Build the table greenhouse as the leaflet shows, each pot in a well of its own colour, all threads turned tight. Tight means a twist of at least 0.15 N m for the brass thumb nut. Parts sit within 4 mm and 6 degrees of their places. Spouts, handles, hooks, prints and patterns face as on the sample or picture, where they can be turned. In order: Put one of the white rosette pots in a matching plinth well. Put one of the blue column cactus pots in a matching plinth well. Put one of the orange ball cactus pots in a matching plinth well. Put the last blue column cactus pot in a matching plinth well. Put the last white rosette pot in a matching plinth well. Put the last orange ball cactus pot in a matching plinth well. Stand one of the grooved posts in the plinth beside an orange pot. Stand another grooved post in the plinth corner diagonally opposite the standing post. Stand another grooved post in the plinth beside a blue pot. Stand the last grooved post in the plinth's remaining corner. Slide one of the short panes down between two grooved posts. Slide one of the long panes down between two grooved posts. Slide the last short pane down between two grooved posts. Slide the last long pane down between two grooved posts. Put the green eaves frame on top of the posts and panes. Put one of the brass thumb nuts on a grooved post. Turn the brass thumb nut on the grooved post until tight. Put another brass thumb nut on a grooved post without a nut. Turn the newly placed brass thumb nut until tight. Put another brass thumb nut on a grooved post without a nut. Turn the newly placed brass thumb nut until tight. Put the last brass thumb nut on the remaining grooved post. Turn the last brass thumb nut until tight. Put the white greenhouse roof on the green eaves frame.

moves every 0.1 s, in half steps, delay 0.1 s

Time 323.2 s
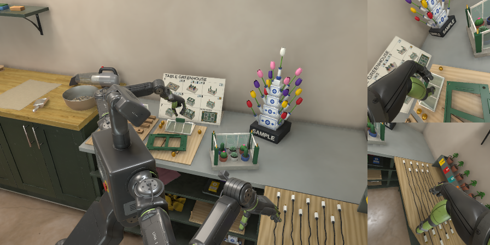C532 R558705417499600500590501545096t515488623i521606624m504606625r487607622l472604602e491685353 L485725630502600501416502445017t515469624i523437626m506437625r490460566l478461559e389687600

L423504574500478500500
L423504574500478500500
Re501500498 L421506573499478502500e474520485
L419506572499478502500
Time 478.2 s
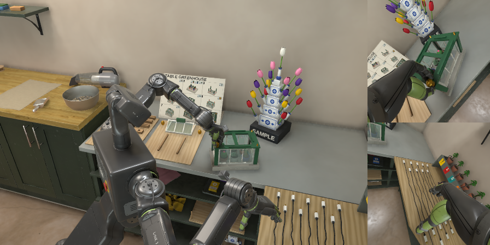C532 R558705417499600500590501545096t515488623i521606624m504606625r487607622l472604602e491685353 L538729558499600500426499433018t516469624i524436625m507436625r490460561l479460555e460659590

L497498501498604499500e432514543
L497496501499592497500
L499496502499580497500r499499499
L499496502500572500500e483522514
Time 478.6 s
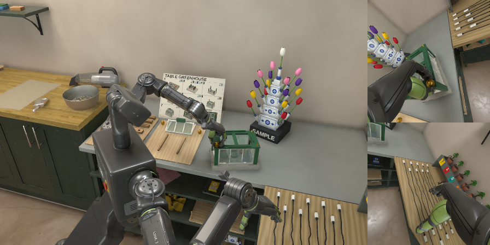C532 R558705417499600500590501545096t515488623i521606624m504606625r487607622l472604602e491685353 L538729558499600500400499499018t516469624i524436625m507436625r490459560l479459554e449664597

L499496502500570500500
L499496502498570499500e502564516
L497498501499572497500e510576513
L497498503501578498500t499496499i499501500m500502499
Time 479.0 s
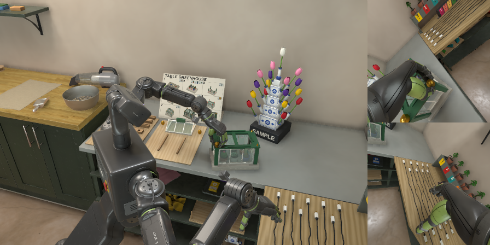C532 R558705417499600500590501544096t515488623i521606624m504606625r487607622l472604602e491685352 L538729558499600499413499549018t516469625i524437625m507436625r490459559l478459554e449675600

L497498503500586500500
L497498501500594500500r500500501
L499498502501604498500l500501501
L499498502501608498500i500502499e591514445
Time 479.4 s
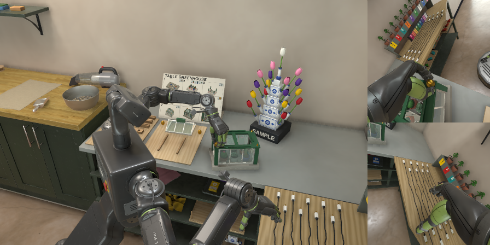C532 R558705417499600500590501544096t515488623i521606624m504606625r487607622l472604602e491685353 L538729558499600500461500592018t515469624i523436625m507436625r490459560l478459554e461683595

L497498501501610498500t499495499i500503499m500503499
L497498501500594500500r500500499l501500499
L496498498502552501500
L496496500503516499500
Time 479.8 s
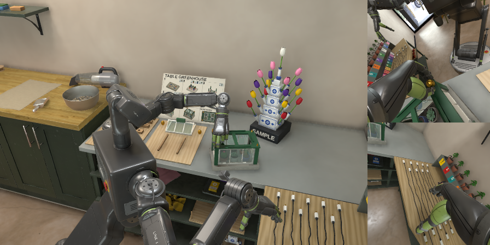C532 R558705417499600500590501545096t515488623i521606624m504606625r487607622l472604602e491685352 L538729558499600498530502595018t515469625i524437625m507437625r490459560l478460554e476684583

Lt499496499i500501500
L497498503m500502499
Lt500496499r500500501l500500501
L497498501502498501500t500497499m500502499
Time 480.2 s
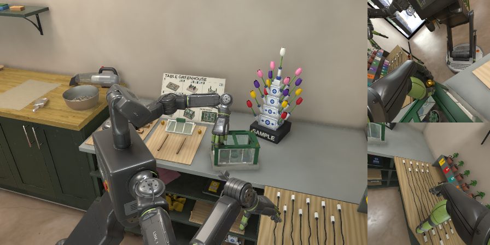C532 R558705417499600500590501545096t515488623i521606624m504606625r487607622l472604602e491685352 L538729558500600499533501595018t515469625i524437625m507436625r490459559l479460554e477684583

L497498501500494500500t500499500i500501500m500501500r500500499l501500500
L497498501500476500500t500502500i500498500m500498500r500500499l500500499e484494517
L497498501500438500500t500504500i500496500m500496500
L496496500500406500500t500505500i500495500m500495500e421492564
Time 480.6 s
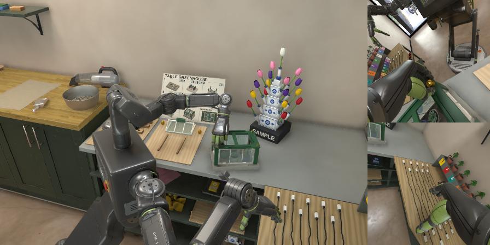C532 R558705417499600500590501545096t515488623i521606624m504606625r487607622l472604602e491685353 L538729558499600500519500598021t514471625i524435625m507435625r490459559l478460554e471683588

L495496502500394500500i500497500m500497500r500500501l500500501
L496496500500392500500r500500502l501501502
L496498498499400497500l501502503e426470536
L499496497499408497500r500500502l501501503
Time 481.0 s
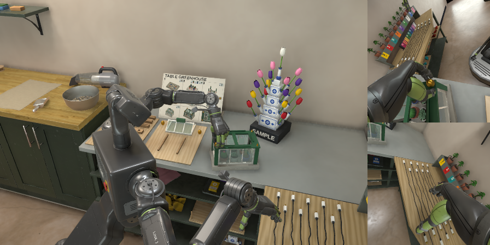C532 R558705417499600500590501545096t515488623i521606624m504606625r487607622l472604602e491685353 L538729558498600501445499584029t514475625i524432625m507431625r490459561l478461555e454679599

L498498499498416499500r500500502e459452511
L498498499498422499500r500500502l500500502
L498498499498424499500r500500502
L498498499500426500500r500500502
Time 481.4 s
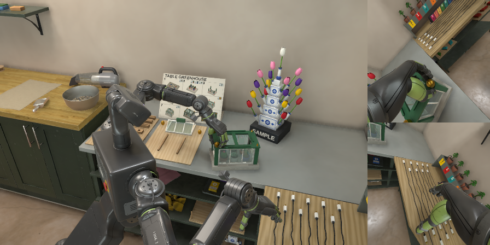C532 R558705417499600500590501545096t515488623i521606624m504606625r487607622l472604602e491685353 L538729558499600500407499537029t514475625i524432625m507431625r490459563l479462558e448669599

L498498499500426500500r500500502l500499501e513484490
L498498499500422500500
L500498500500412500500r500501501
L499496502500402500500
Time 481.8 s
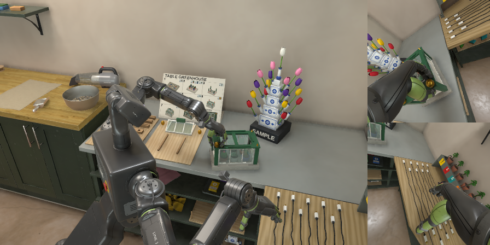C532 R558705417499600500590501544096t515488623i521606624m504606625r487607622l472604602e491685353 L537729557499600500402499482029t514475625i524432625m507431625r490459565l478461559e453666596

L499498502498394499500
L499498502500392500500e579480442
L499500502500390500500
L499498502500390500500e576496434
